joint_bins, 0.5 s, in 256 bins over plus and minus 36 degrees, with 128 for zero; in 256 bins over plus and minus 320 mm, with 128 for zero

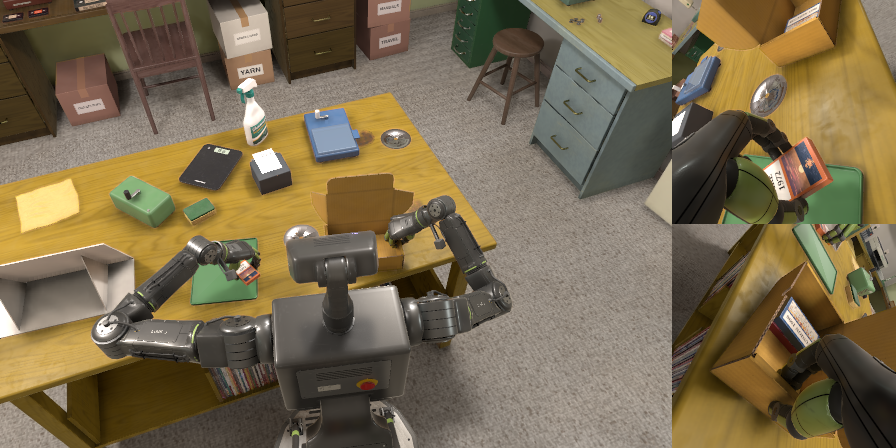R joints 31 44 -17 102 81 -87 -65, 468 -236 812, 27 1 -96, 0 100 1, 5, tips 15 36 124, 23 56 125, 6 56 125, -10 43 56, -22 41 51. L joints 55 76 -58 123 85 -54 -12, 408 246 837, 6 4 -100, -59 81 -1, 47, tips 15 -14 124, 24 -76 125, 7 -76 125, -10 -42 56, -22 -42 51. Torso joints 313. Base. Camera -540 41 2125, 65 -5 -76, -12 -99 -3

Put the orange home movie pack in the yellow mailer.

128 128 128 128 128 128 128 0 128 128 128 128 128 128 128 128 128 128 128 128 128 128 128 162 52 129 113 120 79 143 86 128 128 128 128 128 128 128 128 128 128 128 128 128 128 128 128 128 128 128
